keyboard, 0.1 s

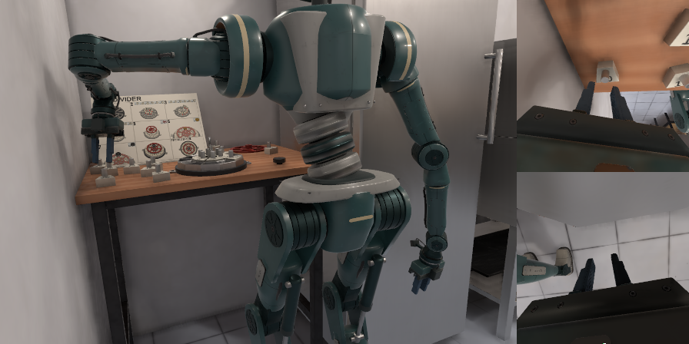R 535 689 1090, -11 97 22, 90 0 43, 30. L -476 172 1020, 0 93 -36, 100 0 1, 30. Base. Camera 1131, -1 22 98, 100 4 0

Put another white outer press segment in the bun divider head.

L> d1 f4
